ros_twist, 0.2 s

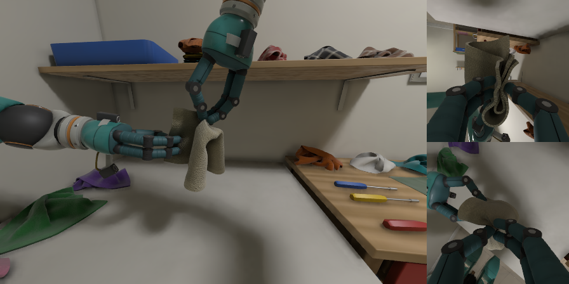R 473 26 1054, 7 30 -95, 57 -79 -21, 0, tips 0 -13 144, 12 1 145, -12 -1 145. L 471 99 997, 21 -96 -18, 98 22 -1, 13, tips 0 20 146, 12 -11 146, -12 -11 146. Base. Head 3 17. Camera 201 5 1085, 95 5 -30, 5 -100 0

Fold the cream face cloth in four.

right_twist: {linear: {x: 0.000, y: 0.000, z: 0.000}, angular: {x: 0.00, y: 0.00, z: 0.00}}
right_gripper: {position: 0.000}
right_thumb: {thumb_x: 0.000, thumb_y: 0.000, thumb_z: 0.000}
right_index: {index_x: 0.000, index_y: 0.000, index_z: 0.000}
right_middle: {middle_x: 0.000, middle_y: 0.000, middle_z: 0.000}
left_twist: {linear: {x: 0.002, y: -0.014, z: -0.001}, angular: {x: 0.00, y: 0.00, z: 0.00}}
left_gripper: {position: 0.013}
left_thumb: {thumb_x: 0.000, thumb_y: 0.000, thumb_z: 0.000}
left_index: {index_x: 0.000, index_y: 0.000, index_z: 0.000}
left_middle: {middle_x: 0.000, middle_y: 0.000, middle_z: 0.000}
cmd_vel: {linear: {x: 0.000, y: 0.000}, angular: {z: 0.00}}
head: {pan: 0.00, tilt: 0.00}
